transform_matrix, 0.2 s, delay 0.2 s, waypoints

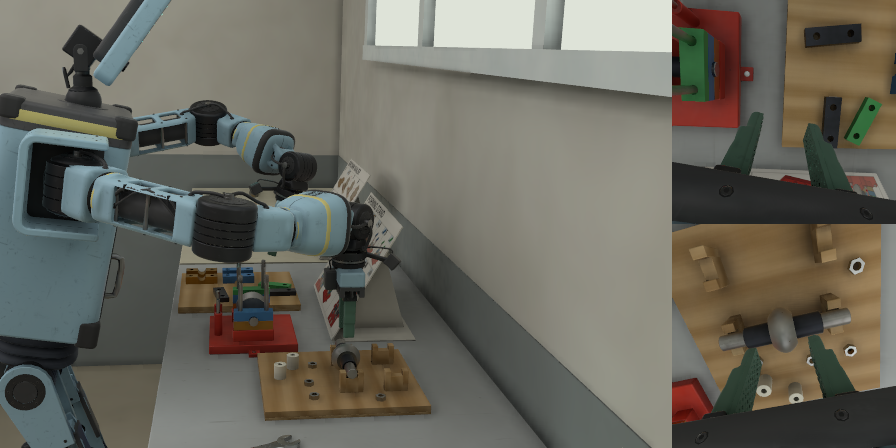R 509 -326 121, 0 -1 -100, -14 -99 1, 47. L 461 134 164, -25 8 -96, 30 95 0, 40. Base. Camera 70 -1742 648, 27 94 -22, 96 -27 3
right matrix: 0.990 -0.138 -0.004 0.509 -0.138 -0.990 -0.013 -0.326 -0.002 0.013 -1.000 0.121; gripper: 0.047
left matrix: -0.920 0.300 -0.252 0.461 0.290 0.954 0.077 0.134 0.264 -0.002 -0.965 0.164; gripper: 0.040
base: 0.000 0.000 0.000

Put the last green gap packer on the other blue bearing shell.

right matrix: 0.989 -0.146 0.005 0.508 -0.146 -0.989 -0.011 -0.326 0.007 0.011 -1.000 0.122
left matrix: -0.901 0.382 -0.207 0.487 0.371 0.924 0.091 0.234 0.226 0.005 -0.974 0.111
